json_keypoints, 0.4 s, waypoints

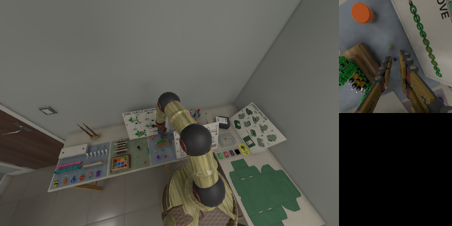R 571 60 38, -1 -1 -100, 85 -53 0, 16. Base. Camera 51 168 1108, 58 -21 -79, -33 -94 0
{"arm": {"points": [572.3, 60.4, 157.5, 556.1, 69.4, 37.6, 586.8, 50.3, 37.5]}, "base": [0.0, 0.0, 0.000]}

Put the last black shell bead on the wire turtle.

{"arm": {"points": [569.9, 59.9, 137.2, 553.8, 68.9, 17.2, 584.6, 49.8, 17.1]}, "base": [0.3, 0.1, 0.000]}
